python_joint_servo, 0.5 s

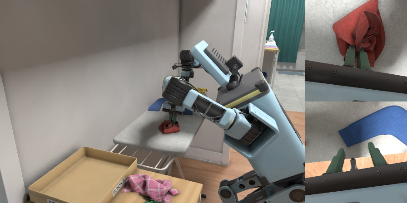R joints 151 50 -82 112 -63 109 -114, 429 -236 1031, 0 0 -100, 1 -100 0, 55. L joints 157 20 -109 110 113 -73 169, 448 44 906, 7 -1 -100, 100 -7 7, 7. Torso joints 285. Base. Camera 162 1256 1466, 29 -90 -33, -95 -31 -1
right.servo_j([2.628, 0.881, -1.432, 1.950, -1.100, 1.897, -1.987])
right.gripper.move(0.055)
left.servo_j([2.738, 0.347, -1.905, 1.923, 1.967, -1.271, 2.943])
left.gripper.move(0.007)
torso.move(0.285)
base.move(0.000, 0.000, 0.000)

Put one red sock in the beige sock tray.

right.servo_j([2.628, 0.880, -1.432, 1.949, -1.100, 1.898, -1.988])
left.servo_j([2.740, 0.348, -1.900, 1.917, 1.969, -1.278, 2.938])
left.gripper.move(0.004)
